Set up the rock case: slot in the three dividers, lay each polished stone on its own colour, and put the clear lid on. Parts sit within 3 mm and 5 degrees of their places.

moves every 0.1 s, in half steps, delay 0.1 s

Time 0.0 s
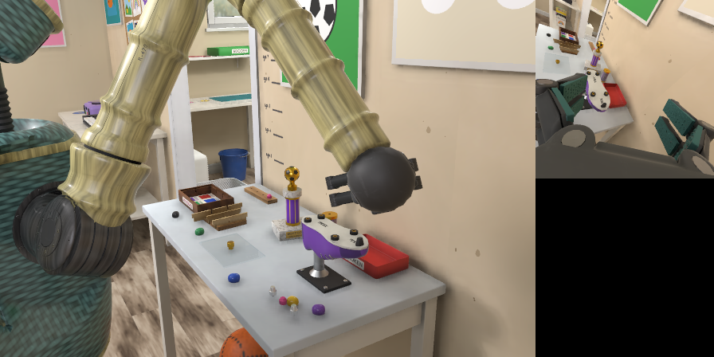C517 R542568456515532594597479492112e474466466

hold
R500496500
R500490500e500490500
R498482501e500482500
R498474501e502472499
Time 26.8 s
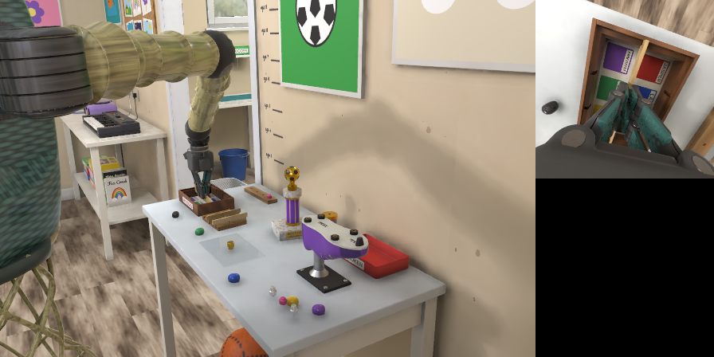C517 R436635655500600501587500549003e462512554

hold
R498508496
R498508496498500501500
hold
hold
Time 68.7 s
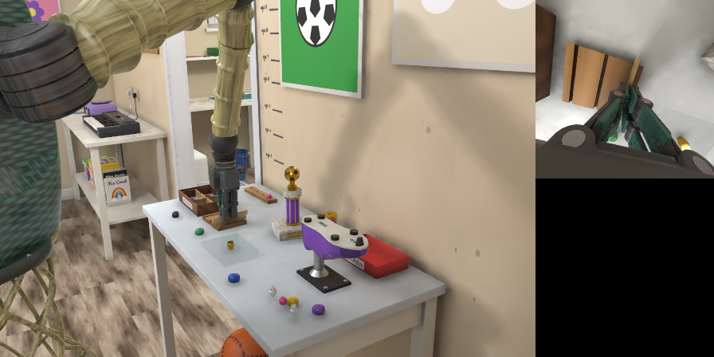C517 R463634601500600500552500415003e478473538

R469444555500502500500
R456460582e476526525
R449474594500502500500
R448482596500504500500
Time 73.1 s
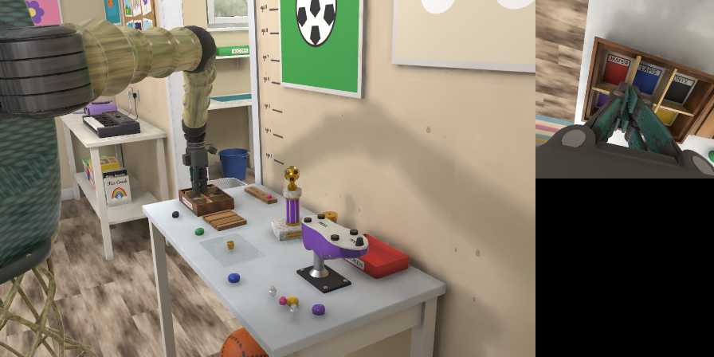C517 R433633660500600500548500412003e450509558

hold
R499502498500502500500
R499506498500504500500
R498508496500504500500
R498508496500504500500
R498508496500502500500
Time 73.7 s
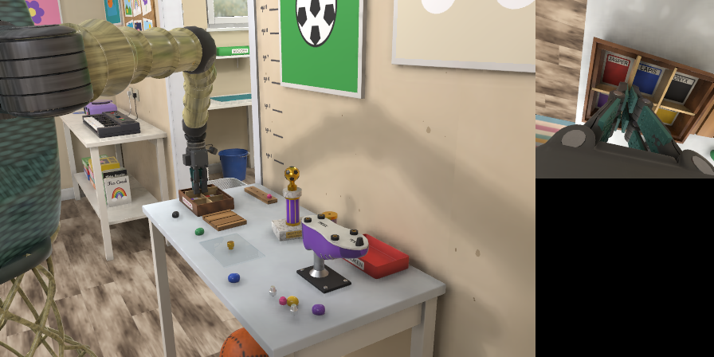C517 R433633660500600500546500411003e450510558

R499508494499498498500
R499508494499494498500
R499508494499492498500
hold
R498508496502500499500
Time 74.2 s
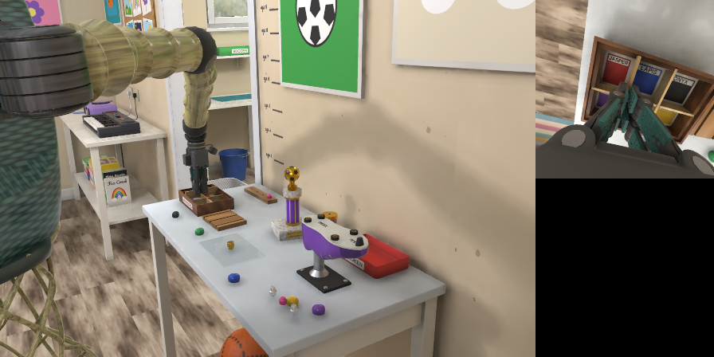C517 R433634660500600500548500412003e451510558

R498508496500502500500
R498510496
R498512496
R498514496
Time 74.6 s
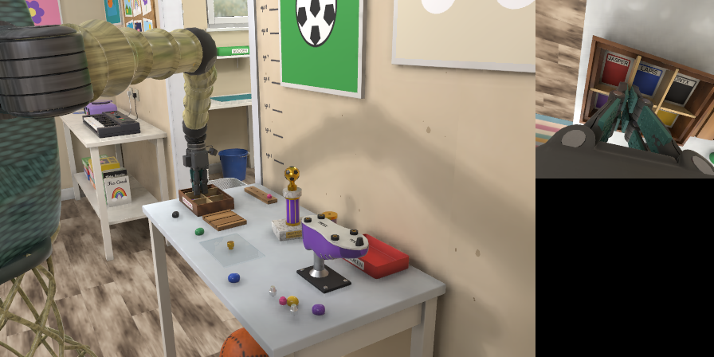C517 R433635660500600500548500412003e450511558

R498514496
R498514496
R498512496
R498512496
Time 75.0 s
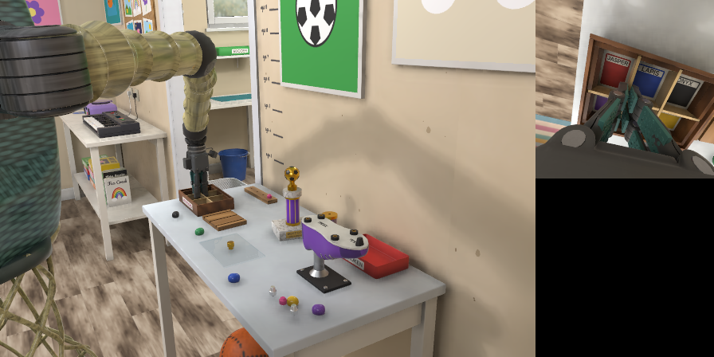C517 R433637660500600500548500412003e450513558

R498512496
hold
hold
R499502498500500500500
hold
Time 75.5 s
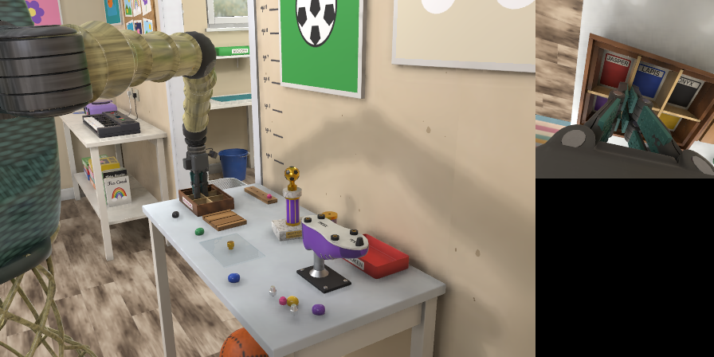C517 R433637660500600500548500412003e450513558

hold
hold
R498500496
hold
hold
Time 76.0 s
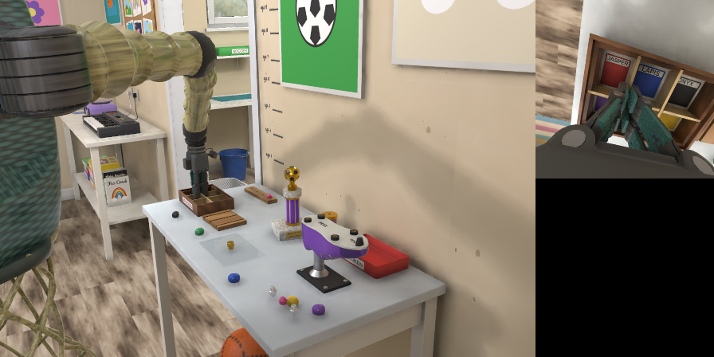C517 R433637660500600500548500412003e450513558

hold
R498500496500500500540
R498504496500500500540
R498510496500500500540
R497510499499500498527
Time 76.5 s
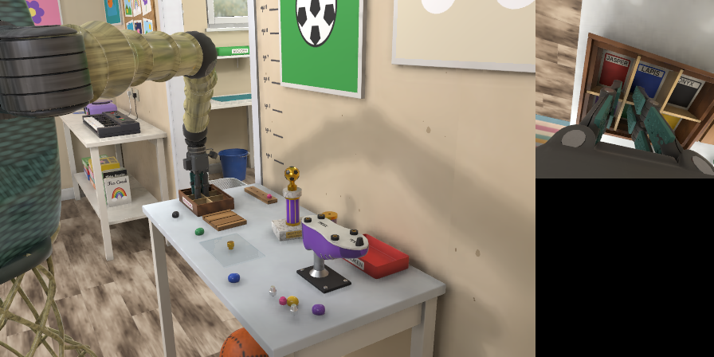C517 R433638660500600500548500412034e450513558

hold
hold
hold
R498492496
